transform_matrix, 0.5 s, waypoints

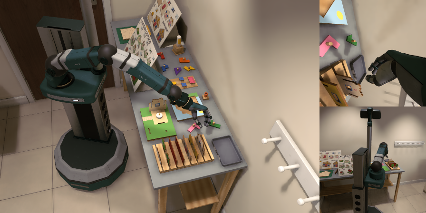R 170 793 928, 53 37 -76, -55 83 2, 13, tips 16 34 124, 21 62 125, 4 61 125. Base. Camera 1055 709 2072, -64 -10 -76, -18 98 1
matrix: -0.639 -0.554 0.533 0.170 -0.410 0.832 0.373 0.793 -0.650 0.020 -0.759 0.928; gripper: 0.013; thumb: 0.016 0.034 0.124; index: 0.021 0.062 0.125; middle: 0.004 0.061 0.125
base: 0.000 0.000 0.000

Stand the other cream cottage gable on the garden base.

matrix: -0.661 -0.500 0.560 0.230 -0.369 0.866 0.337 0.793 -0.653 0.016 -0.757 0.918; gripper: 0.015; thumb: 0.016 0.032 0.125; middle: 0.004 0.062 0.125
